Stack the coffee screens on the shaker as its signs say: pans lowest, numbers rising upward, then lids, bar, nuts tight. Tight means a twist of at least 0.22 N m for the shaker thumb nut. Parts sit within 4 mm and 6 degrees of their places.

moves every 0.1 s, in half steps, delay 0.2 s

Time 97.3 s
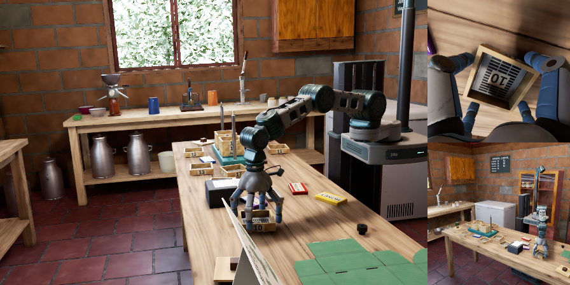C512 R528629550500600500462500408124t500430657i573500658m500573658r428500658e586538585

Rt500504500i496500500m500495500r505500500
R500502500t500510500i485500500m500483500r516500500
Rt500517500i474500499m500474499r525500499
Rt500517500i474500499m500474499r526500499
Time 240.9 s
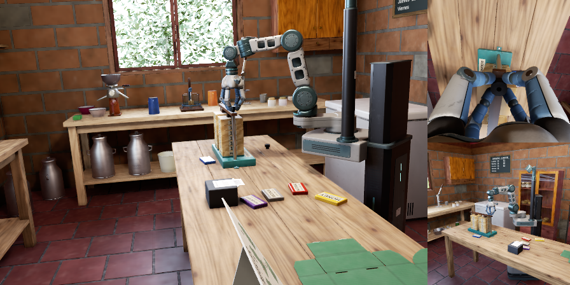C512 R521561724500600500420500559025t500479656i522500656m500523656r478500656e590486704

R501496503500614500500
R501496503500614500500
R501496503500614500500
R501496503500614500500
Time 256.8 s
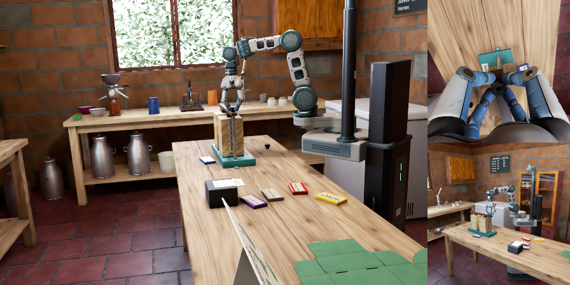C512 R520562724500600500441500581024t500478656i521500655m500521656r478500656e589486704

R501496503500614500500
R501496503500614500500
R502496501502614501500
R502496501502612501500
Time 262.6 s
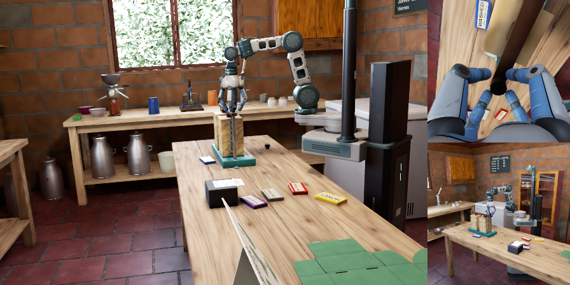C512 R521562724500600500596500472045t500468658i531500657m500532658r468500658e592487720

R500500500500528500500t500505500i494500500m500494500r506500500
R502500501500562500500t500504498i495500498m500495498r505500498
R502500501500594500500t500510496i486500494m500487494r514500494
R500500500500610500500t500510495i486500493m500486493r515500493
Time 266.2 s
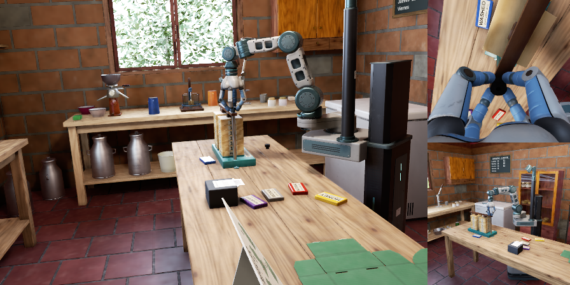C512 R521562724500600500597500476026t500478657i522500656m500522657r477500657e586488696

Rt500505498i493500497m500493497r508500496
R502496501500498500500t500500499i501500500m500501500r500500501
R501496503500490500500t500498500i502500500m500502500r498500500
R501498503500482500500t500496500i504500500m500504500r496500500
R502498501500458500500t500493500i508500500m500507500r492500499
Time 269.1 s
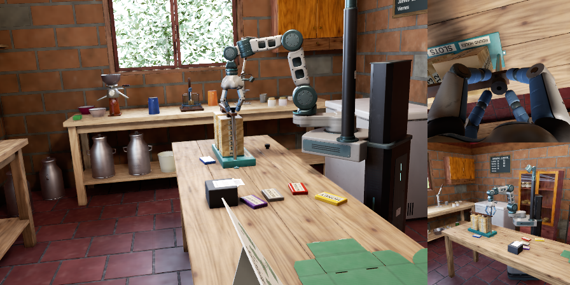C512 R521562724500600500432500427044t500468657i532500657m500532657r467500657e591486711

R500500500500458500500
R500500500500488500500
hold
hold
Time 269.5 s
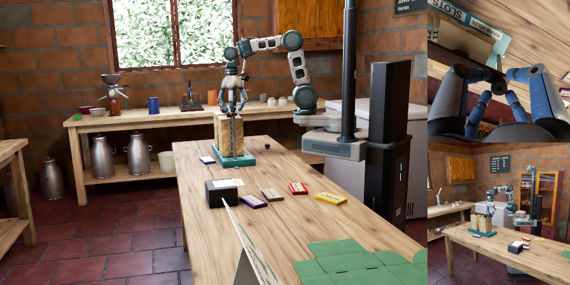C512 R521562724500600500482500402044t500468657i532500657m500532657r467500657e591486714

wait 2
R500500500500502500500t500509500i491500500m500491500r510500500
R500500500500506500500t500506498i490500496m500490496r511500496
R500500500500514500500t500502500i497500500m500497500r504500500
R500500500500528500500t500503501i497500501m500497501r504500501
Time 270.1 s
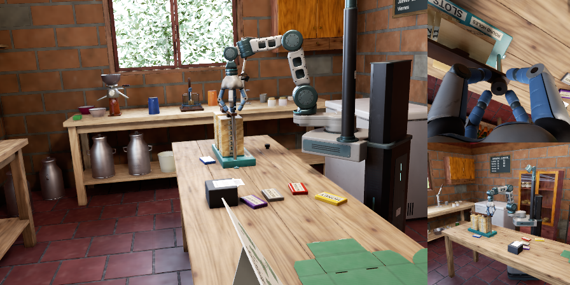C512 R521562724500600500482500402042t500470657i531500657m500530657r469500658e591486714

R500500500500558500500t500501502i500500502m500504502r501500502
R501500498500586500500t500503501i497500501r503500501e499500478
R500500500500602500500t500507497i489500496m500488496r512500495
R500500500500604500500t500516492i476500488m500473488r525500487
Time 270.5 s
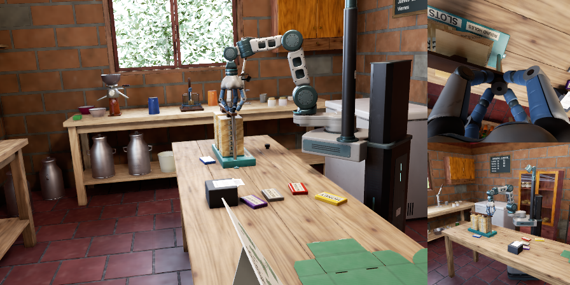C512 R521562724500600500461500408031t500475657i525500657m500526657r476500658e591486713

R502500501500604500500t500517491i474500486m500472486r527500485
R502498501500604500500t500509496i484500492m500485493r516500492
R500498500500606500500t500506497i488500494m500490495r512500494
R500498500500606500500m500489495
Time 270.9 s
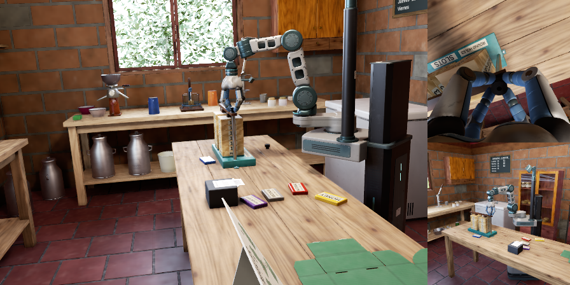C512 R521562724500600500409500458024t500479656i522500657m500522656r479500657e591486709

R500498500500606500500i487500494
R500498500500606500500t500508497i486500493m500488495r514500493
R502498501500608500500t500509496i484500492m500486493r516500492
R500500500500608500500i482499491m500485493r517499492
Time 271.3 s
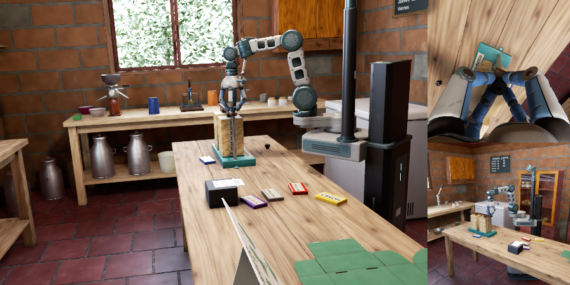C512 R520562724500600500405500530025t500478656i523500657m500522656r478500657e590486706

R500500500500608500500i483499492r516499492
R500498500500608500500i484499492r516499492
R499500502500608500500
R499500504499602502500i482499491m500484492r516499492
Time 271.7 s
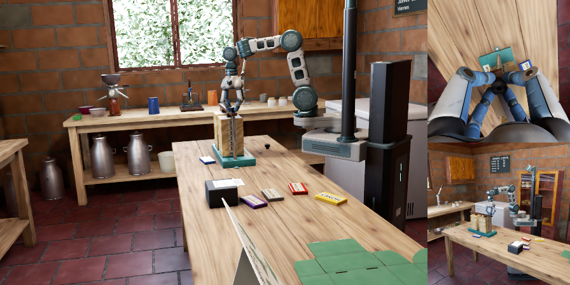C512 R521562724500600500451500587025t500478656i523500657m500522656r479500657e589486703

R499500502499566502500
R499500502500530500500i483499492r516499492
Rt500511495i480499490m501484492r517499491
Ri478499489m501484492r517499491
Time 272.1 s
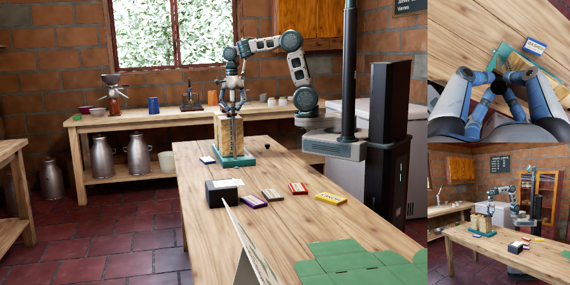C512 R521562724500600500512500599025t500477656i524500657m500521656r479500657e588486700

Ri478498489m501484492r517498491
R497500501500510500500t500518491i469498482m501474485r527498484
R497500501500522500500t500523488i463498476m501468480r533498479
R497500501500544500500t500523487i462498475m501468479r533498478
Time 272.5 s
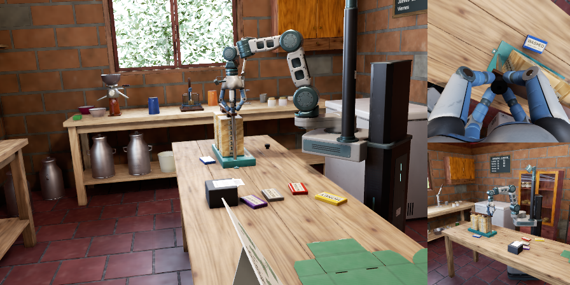C512 R521562724500600500515500599025t500477656i524500657m500521656r480500656e588486700

R497498501502570501500i463498475m501468479r532498478
R497498503502588501500t500522488i463498476m501468479r531498479
R499498502500596500500i465498477m501469480r532498479
R499500502500598500500i465498477m501468479r533498478
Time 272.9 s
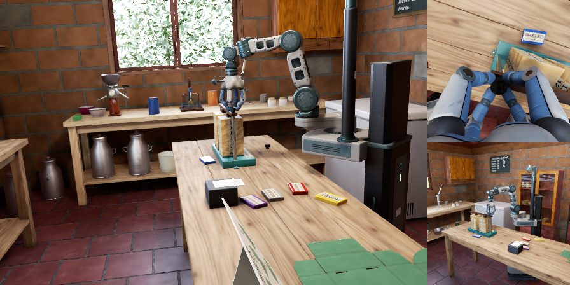C512 R521562724500600500541500591023t500478656i522500656m500520656r480500656e588487699

R499500502500598500500i466497477m501468479r534497478
R499498502500580500500i466497477m502468479r534497477
R499500502501546503500i465497477m502468479r534497478
R498500506i463497476m502469480r532497479
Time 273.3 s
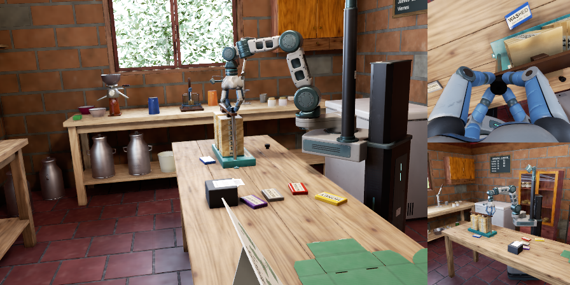C512 R521562724500600500587500549024t500478656i522500656m500521656r479500657e587487698

R499500504500508500500i464497476m502469480r533497479
R499500504i464497476m502469479r533497478
R499500504500504500500i464497476m502469480r533497478
Rt500517491i472497484m501476486r526497485
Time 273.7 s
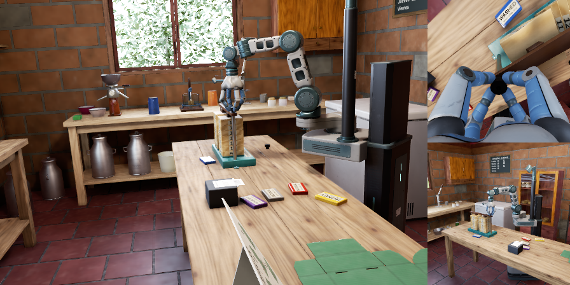C512 R521562723500600500595500532023t500478656i522500656m500520656r480500656e587487697

R499498504t500506498i490499496m501491496r509499496
Rt500499500i501500500m500501500r499500500
R499498504t500497500i503500500m500503500r497500500
R499496502t500495500i505500500m500505500r496500500
R500492500t500488500i512500500m500513500r487500499
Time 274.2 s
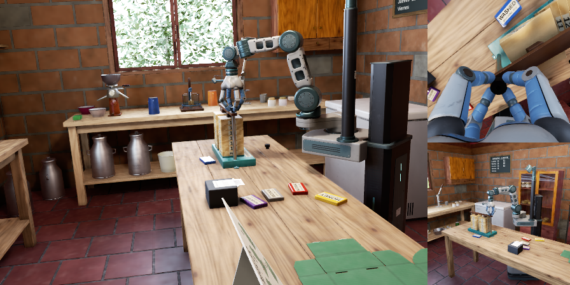C512 R521562724500600500595500532026t500477657i523500657m500522656r478500657e587487697

R501484503500498500500t500489501m500512501r486500499e500500494
R506472513500492500500t500493501i508500501r490500500
R514464526500488500500r497500501
R525474551500478500500
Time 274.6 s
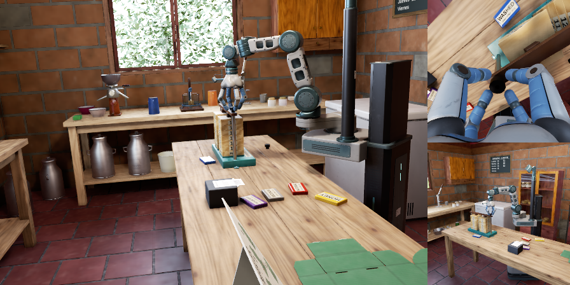C512 R521560724500600500595500531047t500466657i532500657m500532657r467500657e587487697

R535492571500470500500
R541514579500464500500r501500500
R544526581500462500500
R545540579501462498500
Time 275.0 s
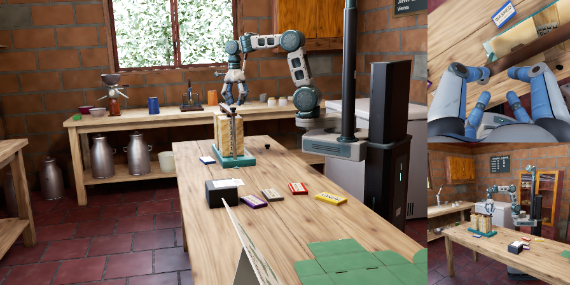C512 R526555734500600500590501545052t500464658i535500658m500535657r464500658e590486700

R546548577501464498500
R546554575500464500500
R547556573502462501500
R547560573502462501500
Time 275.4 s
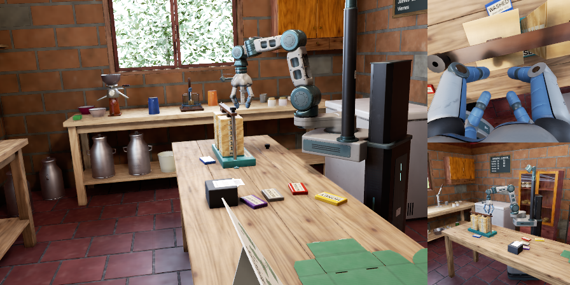C512 R535563750500600500574500567052t500464658i535500658m500535657r464500658e592486707

R545562572500462500500
R545564572500462500500
R545564572502462501500
R546566571502462501500
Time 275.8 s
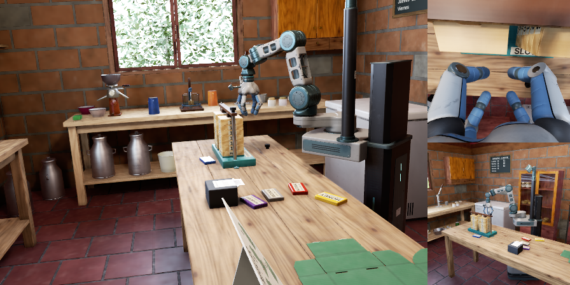C512 R545575765500600500554500584052t500464658i536500658m500535657r464500658e592486716

R546566571500462500500
R544568570500462500500
R544568570502464501500
R544568568502464501500
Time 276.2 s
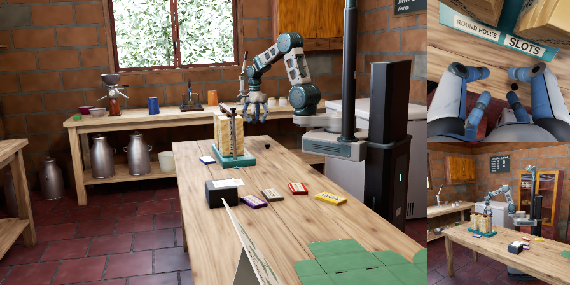C512 R555589780500600499529501596052t500464658i535500658m500535657r464500658e592488729

R544570570502462501500
R544572570502462501500
R541572567500464500500
R534566556500470500500
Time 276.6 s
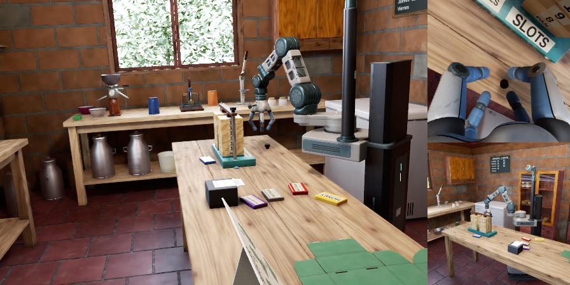C512 R564604794500600500502500600052t500464658i535500658m500535657r464500658e591493745

R528558543502478501500
R517546525502486501500
R509534511
R502520505
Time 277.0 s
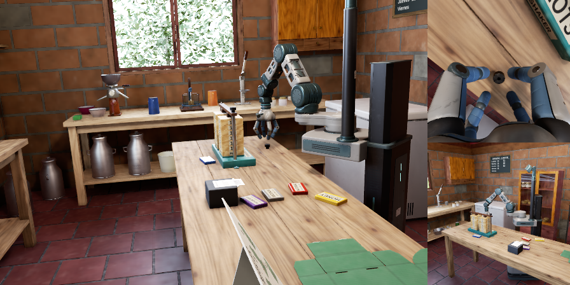C512 R572618806500600499480501598052t500464658i535500658m500535657r464500658e592501760

hold
hold
hold
R500524500
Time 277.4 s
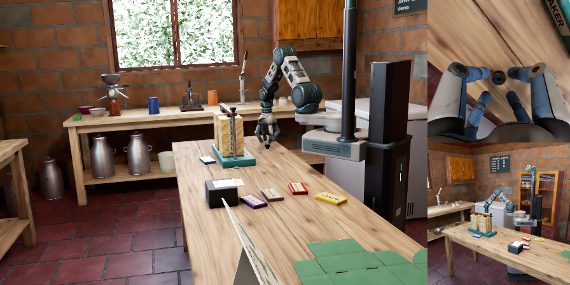C512 R573623807500600499477500597052t500464658i535500658m500535657r464500658e592503764

R500544500
R500544500
R501526498
R501510498
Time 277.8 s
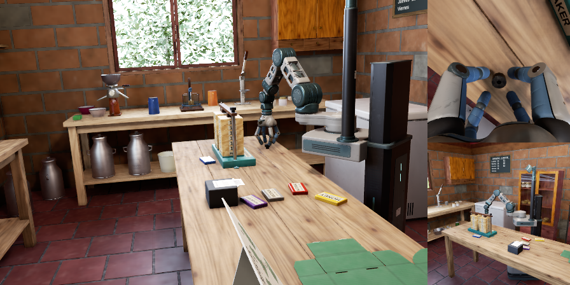C512 R573627807500600499478500597052t500464658i535500658m500535657r464500658e591506766

hold
hold
R500500500t500506500i494500500m500495500r507500500
Rt500512500i488500500m500489500r512500500
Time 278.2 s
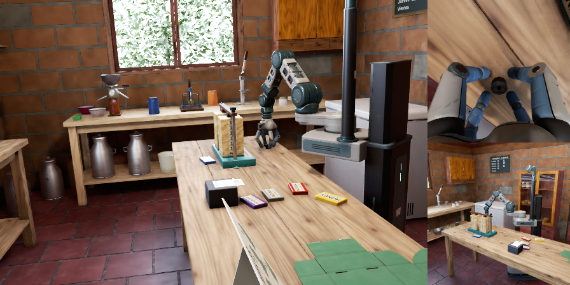C512 R573631807500600500478500597052t500464658i535500658m500535657r464500658e590508768

Rt500509500i492500500m500492500r509500500
Rt500508497i488500495m500488496r512500495
Rt500503500i496500500m500497500r504500500
Rt500507497i489500495m500490496r511500495
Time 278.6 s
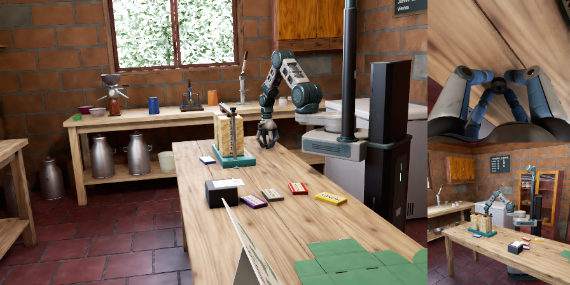C512 R573631807500600500478500597034t500474658i527500658m500527657r474500658e590508768

Rt500514494i478500490m500480491r521500490
Rt500519490i471500483m500472484r529500483
Rt500515493i476500487m500477488r524500487
Rt500512494i479500489m500480489r521500489
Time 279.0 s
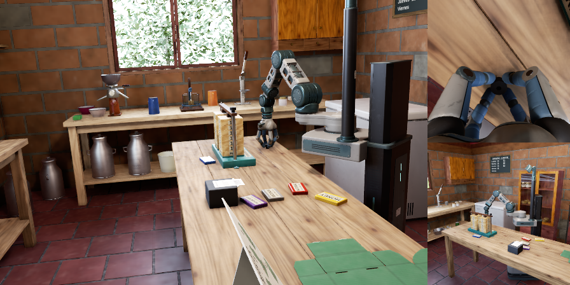C512 R573631807500600500478500597024t500479656i522500656m500522656r478500656e590508768

Rt500511495i481500490m500482491r519500490
Rt500510496i482500491m500484492r518500491
Rt500509496i483500492r517500492
Ri484500492m500485493r516500492
R500498500t500508496i485500492m500486493r515500492
R500496500i485500493m500487494r515500493
R500492500
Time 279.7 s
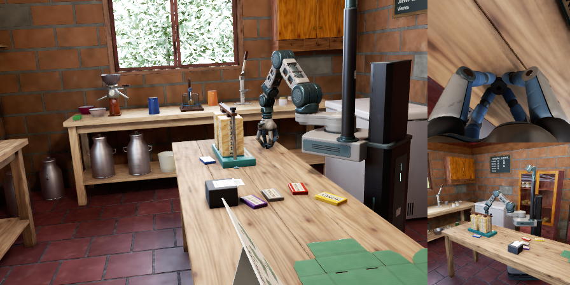C512 R573631807500600500478500597025t500478656i522500656m500522656r478500656e590508768

R500488500t500508497r514500493
R500478500500498500500r515500493
R499460502500496500500e505482474
R501440504500490500500e511472468
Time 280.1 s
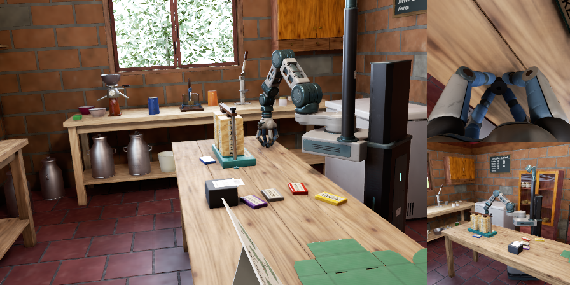C512 R573629807500600500477500597025t500478656i522500656m500522656r478500656e591507767

R501422504500482500500
R503410510500474500500t500507497i487500494m500488494r513500494
R502400513500468500500
R502396513501466498500m500489495
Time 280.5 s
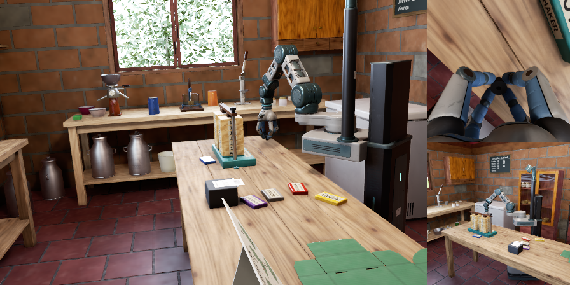C512 R573615808499600500468500595025t500478656i522500656m500522656r478500656e593501761

R502398513501464498500t500506497
R502402513498464499500r512500494
R501402515498464499500
R501402515498464499500
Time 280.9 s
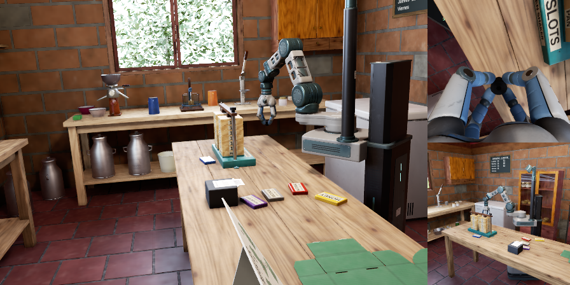C512 R574594811500600501446499584025t500478656i522500656m500522656r478500656e597494753

R501402515500462500500t500507497i486500493m500487494r514500493
R502404513500462500500t500508497i485500493r515500493
R502404513500464500500
R499410515498466499500
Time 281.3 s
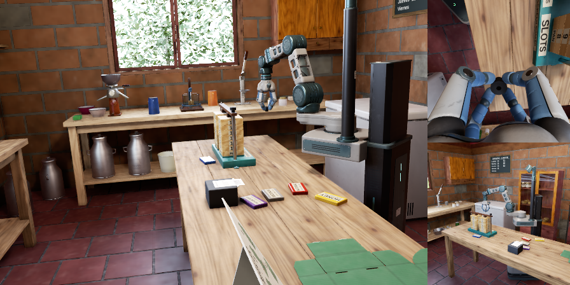C512 R574574814500600500425499567025t500478656i522500656m500522656r478500656e602490750

R500420513498470499500
R501438511500476500500
R502454507500482500500t500507497i486500494m500488494r513500494
R501472504500488500500
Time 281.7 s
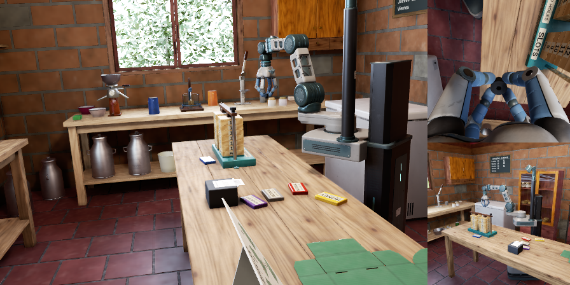C512 R574556816500600500412500548025t500478656i522500656m500522656r478500656e604489750

hold
hold
Rt500506497i487500494m500489495
Rr512500494
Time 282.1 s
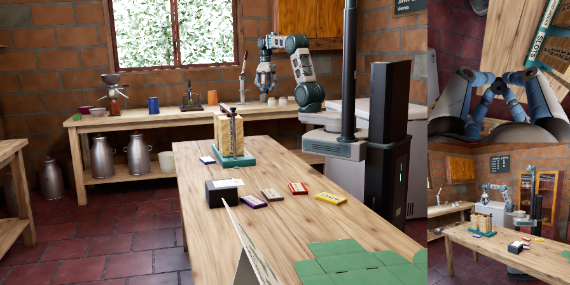C512 R574551817500600500409500541025t500478656i522500656m500522656r478500656e605489751

B501500501
Rr513500494 B508500509
Rt500507497i486500493m500488494 B522500524
R493502502 B537501542
Ri485500493m500487494r514500493 B549503556
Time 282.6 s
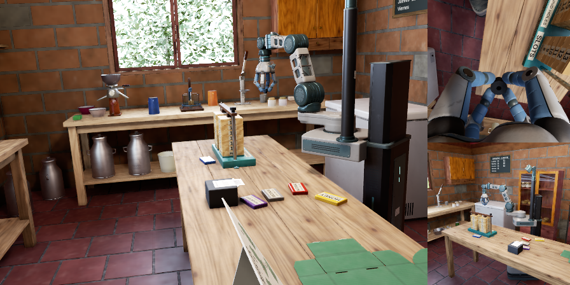C512 R571550817499600500408499540025t500478656i522500656m500522656r478500656e604490752

R494500498 B555503563
B555503561
B551503555
B542502547
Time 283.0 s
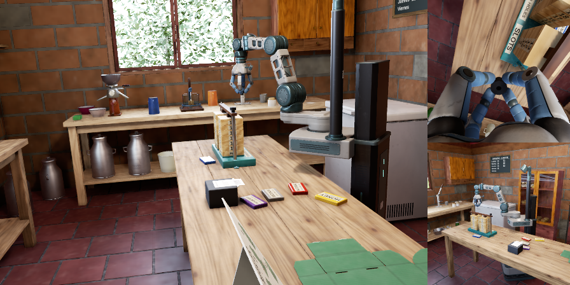C512 R533551815500600500403500524025t500478656i522500656m500522656r478500656e580490756

B530501531
B514501514
R508498503
hold
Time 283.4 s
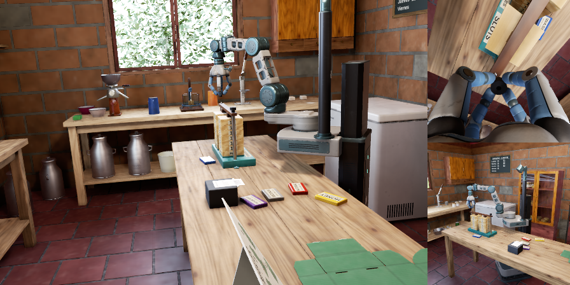C512 R506551810500600500401500511025t500478656i522500656m500522656r478500656e557490757

hold
hold
hold
hold
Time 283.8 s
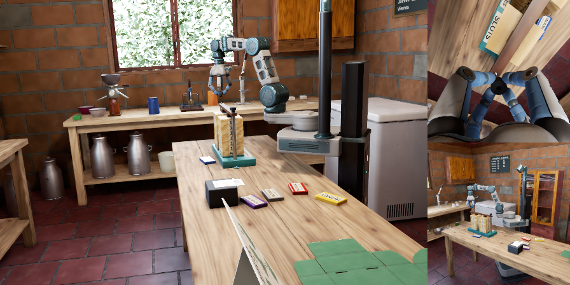C512 R507551810500600500401500512025t500478656i522500656m500522656r478500656e556490757

R502500505500492500500
R504500512500484500500
R506510515500482500500
R505520510500484500500
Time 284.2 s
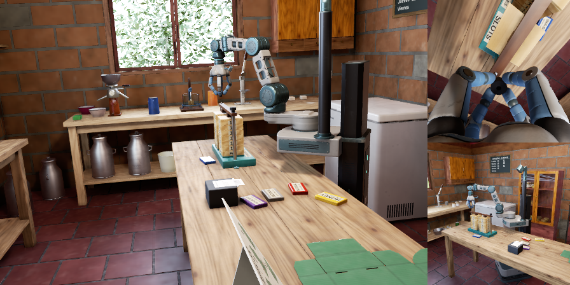C512 R507551811500600500400500508025t500478656i522500656m500522656r478500656e556490758

R502526505500490500500
R501524503
R501516503
hold
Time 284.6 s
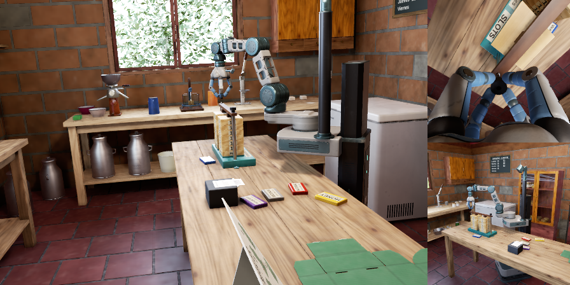C512 R508555813500600500400500498025t500478656i522500656m500522656r478500656e556490759

hold
R500498500500498500500
hold
hold
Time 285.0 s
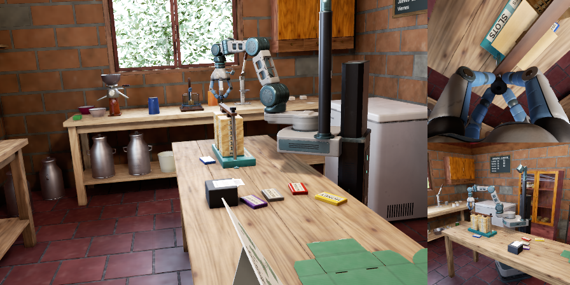C512 R508556813500600500400500498025t500478656i522500656m500522656r478500656e556490759

R500508500
R500518500
R500520500
R500514500
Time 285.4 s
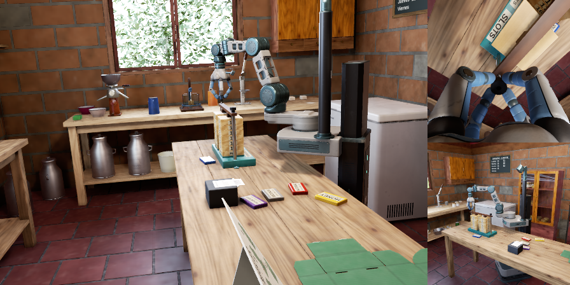C512 R508557813500600500400500498025t500478656i522500656m500522656r478500656e556490759

R500510500
R500508500
hold
R500502500
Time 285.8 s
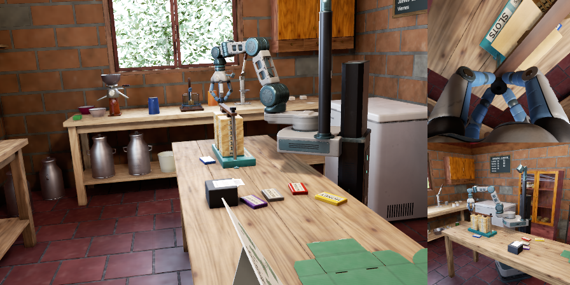C512 R508560813500600500400500498025t500478656i522500656m500522656r478500656e556490759

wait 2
R500502500500514500500
R500500500500532500500
R500500500500562500500
R500500500500590500500
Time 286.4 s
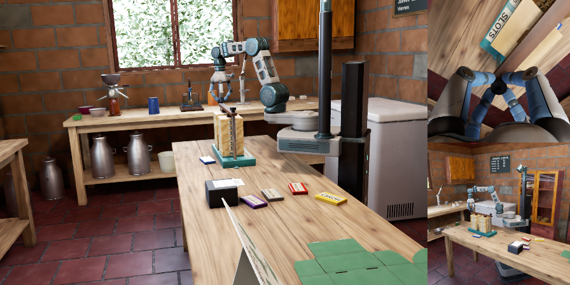C512 R508560813500600500400500501025t500478656i522500656m500522656r478500656e556490759

R500500500500604500500
R500500500500606500500
R500500500500608500500
R500500500500608500500i485499492m500487493
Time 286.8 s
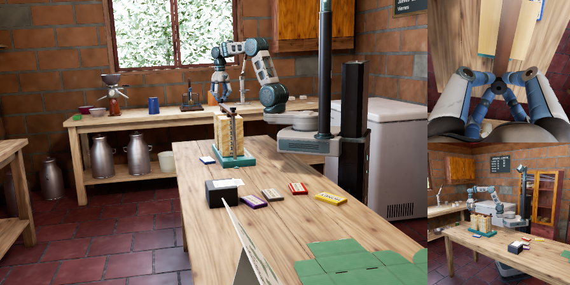C512 R508560813500600500416500555025t500478656i522500656m500522656r478500656e555490758

R500500500500606500500
R500500500500606500500
R500500500500608500500
R500500500500608500500i483499492m500486493r515499493
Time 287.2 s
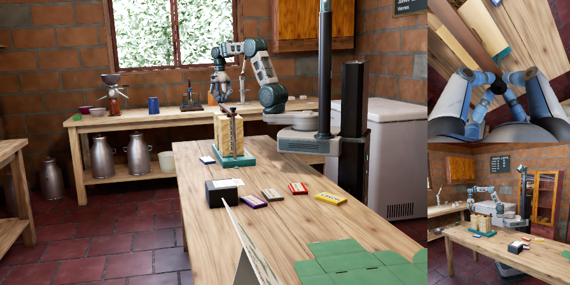C512 R508560813500600500478500598025t500478656i522500656m500522655r478500656e553491757

R500500500499606502500t500508497i483499491m500485493r516499492
R500500500499606502500i483499491r516499492
R500500500500606500500i483499491r516499492
R500500500500608500500
